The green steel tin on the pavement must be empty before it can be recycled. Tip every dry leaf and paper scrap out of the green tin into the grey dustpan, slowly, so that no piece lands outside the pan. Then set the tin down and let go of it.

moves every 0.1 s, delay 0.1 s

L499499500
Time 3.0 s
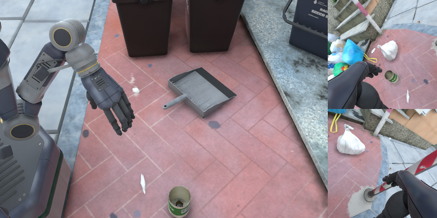C552 R419670293500600500571500429096t515488623i521606624m504606625r487607622l472604602e338664295 L460659368500600500429500571096t515512623i521394624m504394625r487393622l472396602e398665370

hold
R499499500
hold
hold
L500500500
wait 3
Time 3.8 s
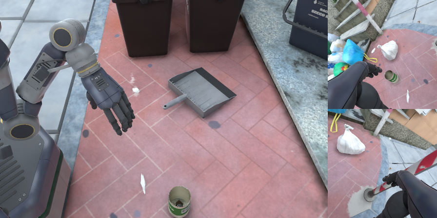C552 R419670293500600500571500430096t515488623i521606624m504606625r487607622l472604602e338664295 L460660368500600500429500571096t515512623i521394624m504394625r487393622l472396602e398665370

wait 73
R500501500 L500500500
R500507500e500507500 L500506500e500507500
R499515500e500516500 L499515500e499516500
R499521500e499521500 L499521500e498521500
R500521500e499521500 L499522500e498521500
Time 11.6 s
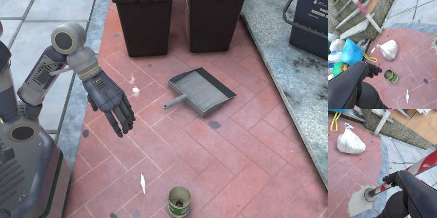C552 R419674293500600500571500429096t515488623i521606624m504606625r487607622l472604602e338667295 L460663368500600500429500571096t515512623i521394624m504394625r487393622l472396602e398668370

R500518500e501520500 L499519500e501520500
R500512500e502516500 L500511500e505516500
L500503500e504507500
Le500501499
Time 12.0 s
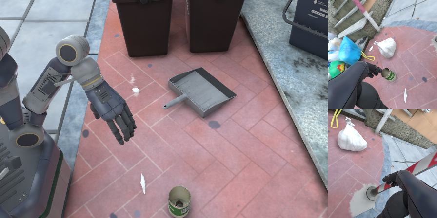C552 R419682293500600500571500430096t515488623i521606624m504606625r487607622l472604602e338676295 L460672368500600500429500571096t515512623i521394624m504394625r487393622l472396602e398677370

hold
hold
R499500500
hold
L502501500499499500500
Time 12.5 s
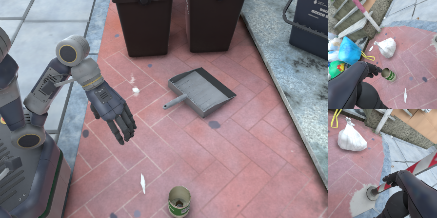C552 R419682293500600500571500430096t515488623i521606624m504606625r487607622l472604602e338676295 L460671368500600500429500571096t515512623i521394624m504394625r487393622l472396602e398677370

L507503498496497500500
L514507497492494501500
L520510496488491502500
L523512495486489503500
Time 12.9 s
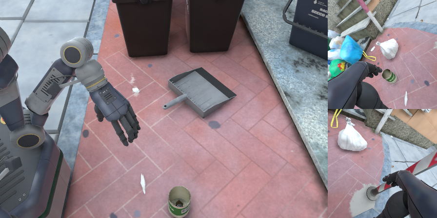C552 R419682293500600500571500429096t515488623i521606624m504606625r487607622l472604602e338676295 L465674367499600492425505566096t515512623i521394624m504394625r487393622l472396602e398677370

L524514495486488503500
L523514495486488502500
L522514495486489501500
L522515495486489502500
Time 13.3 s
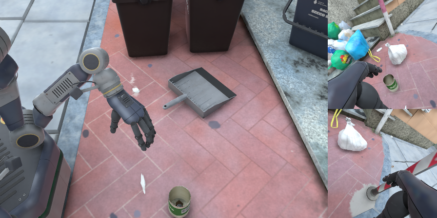C552 R419682293500600500571500429096t515488623i521606624m504606625r487607622l472604602e338676295 L475680363498595470414514549096t515512623i521394624m504394625r487393622l472396602e396677370

L521516496485488502500
L520517496485488502500
L519517496486488502500
L518517495486488502500
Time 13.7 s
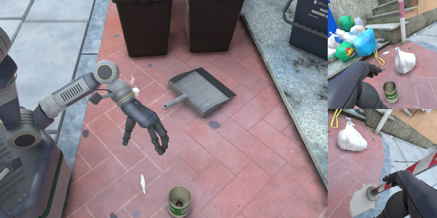C552 R419682293500600500571500430096t515488623i521606624m504606625r487607622l472604602e338676295 L484686361500587451407519532096t515512623i521394624m504394625r487393622l472396602e395677370

L517518496486489502500
L517518496486489502500
L517519496486488502500
L516520496486488502500
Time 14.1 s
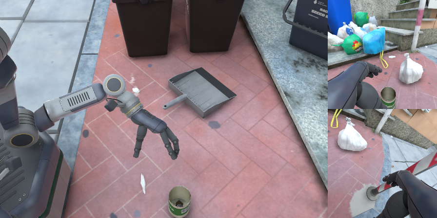C552 R419682293500600500571500429096t515488623i521606624m504606625r487607622l472604602e338676295 L492694358507574434403519511096t515512623i521394624m504394625r487393622l472396602e393677371

L515520496486489502500
L514520496486489502500
L513520496486488502500
L512521496486488503500
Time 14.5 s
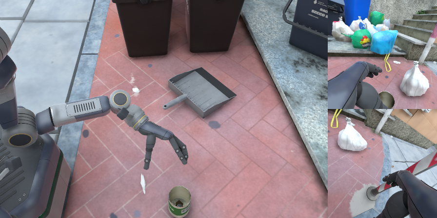C552 R419682293500600500571500430096t515488623i521606624m504606625r487607622l472604602e338676295 L501704355519556420402515487096t515512623i521394624m504394625r487393622l472396602e392676371

L512522496486489503500
L512521497487489502500
L510520497488490502500
L508517497489491502500
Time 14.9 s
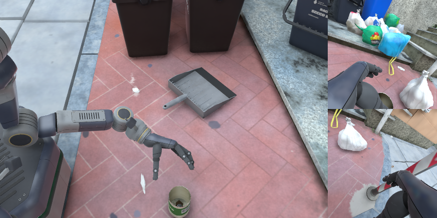C552 R419682293500600500571500429096t515488623i521606624m504606625r487607622l472604602e338676295 L506712354530542414405507471096t515512623i521394624m504394625r487393622l472396602e393677371

L506513498492493501500
L503508499495496500500
L501503500498498500500
hold
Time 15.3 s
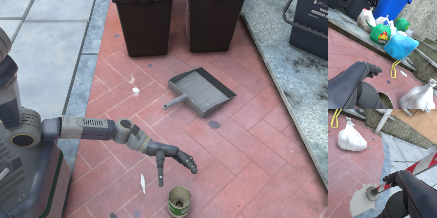C552 R419682293500600500571500429096t515488623i521606624m504606625r487607622l472604602e338676295 L509718353538531413408500460096t515512623i521394624m504394625r487393622l472396602e396677371

hold
hold
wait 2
L500498500
hold
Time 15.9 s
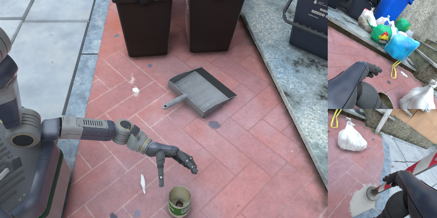C552 R419682293500600500571500429096t515488623i521606624m504606625r487607622l472604602e338676295 L509718353538531413408500460096t515512623i521394624m504394625r487393622l472396602e395677371

hold
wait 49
L500508495
L501518491
L502525488
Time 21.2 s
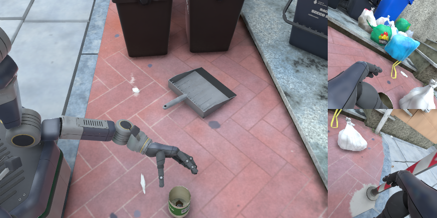C552 R419682293500600500571500429096t515488623i521606624m504606625r487607622l472604602e338676295 L509721351538531413408500460096t515512623i521394624m504394625r487393622l472396602e397677371

L502529486
L503530485
L503529486
L503525488
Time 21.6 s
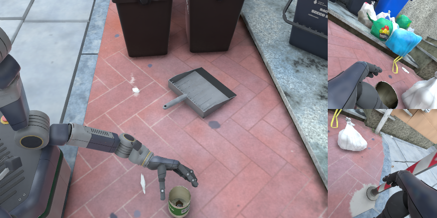C552 R419682293500600500571500429096t515488623i521606624m504606625r487607622l472604602e338676295 L510732346538531413408500460096t515512623i521394624m504394625r487393622l472396602e404677369

L504521490
L503515492
L502509494
L501504497
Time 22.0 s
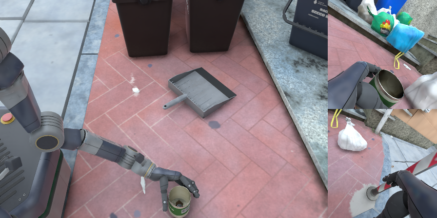C552 R419682293500600500571500429096t515488623i521606624m504606625r487607622l472604602e338676295 L512743341538531413408500460096t515512623i521394624m504394625r487393622l472396602e416675367

hold
hold
Lt500496501i500504501m500504500r500504500l500503502
Lm500505500r500505500
Lt500496501i500506501m500505500r500505500l500503502
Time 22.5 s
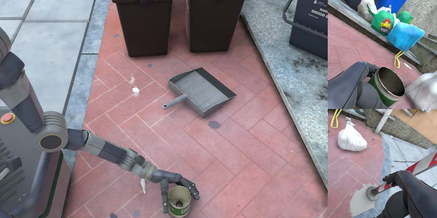C552 R419682293500600500571500429096t515488623i521606624m504606625r487607622l472604602e338676295 L512743340538531413408500460096t515510624i521397625m504396625r488396622l472397603e417675367

Lt500493500i500506500m500505500r500505500l500504502
Lt500494500i500505500m500505500r500505500
Lt500495500i500504500m500505500r500505500l500503501
Lt500495500i500505500m500505500r500505500
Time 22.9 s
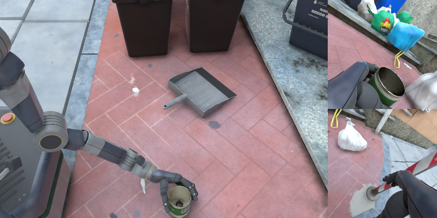C552 R419682293500600500571500429096t515488623i521606624m504606625r487607622l472604602e338676295 L512743340538531413408500460085t515503624i521404625m504402625r488401622l472401605e417675367

Lt500494500m500505500r500505500
Li500504500m500505500r500505500l501506503
Lt500495500i500505500m500505500r500505500l501514504
Lt500495500i500505500m500505500r500505500
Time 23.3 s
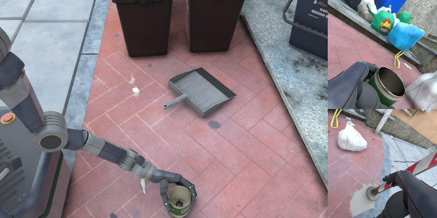C552 R419682293500600500571500429096t515488623i521606624m504606625r487607622l472604602e338676295 L512743340538531413408500460073t515497624i521409625m504408625r488408622l472404606e417675367

Lt500495500i500505500m500505500r500505500l500507501
Lt499500500i500505500m500505500r500505500l500498500
Li500505500m500505500r500505500
Lt500499500i500499500m499500500r500506500l500499500
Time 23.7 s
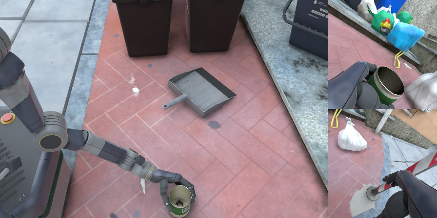C552 R419682293500600500571500429096t515488623i521606624m504606625r487607622l472604602e338676295 L512743340538531413408500460065t515494624i521415625m504414625r488414622l473414609e417675367

Lt501493500i500501500r500504500l500499500
Lt501487500i500503500m500500499r500499500
Lt500486500i500505500m501503500r500502500
Li500505500r500502500
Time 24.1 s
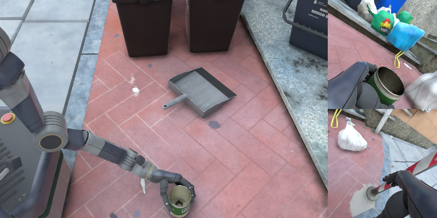C552 R419682293500600500571500429096t515488623i521606624m504606625r487607622l472604602e338676295 L512743340538531413408500460063t516493624i521416625m504414625r487415622l473412609e417675367

L500494500t499488500i500507500m500504500
L500487500
L499481500
L499477500i500505500
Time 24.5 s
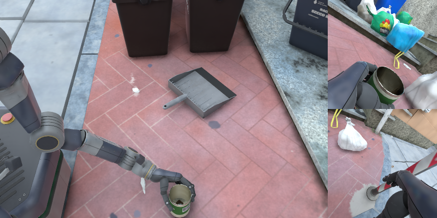C552 R419682293500600500571500429096t515488623i521606624m504606625r487607622l472604602e338676295 L512740340538531413408500460062t516493625i521417626m504415625r487415622l473412609e410676367

L500484500t500488499i500505499m500504499r500503500
L500494500
hold
hold
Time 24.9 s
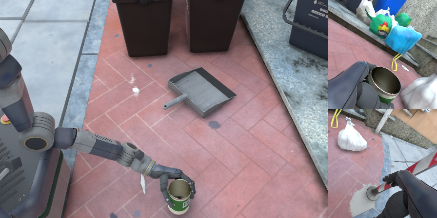C552 R419682293500600500571500429096t515488623i521606624m504606625r487607622l472604602e338676295 L512735340538531413408500460057t515491624i521419625m504417625r487415622l473412609e407676368

hold
hold
hold
hold
hold
hold
hold
hold
Lm500502500r501504500
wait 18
Lt501489499
hold
hold
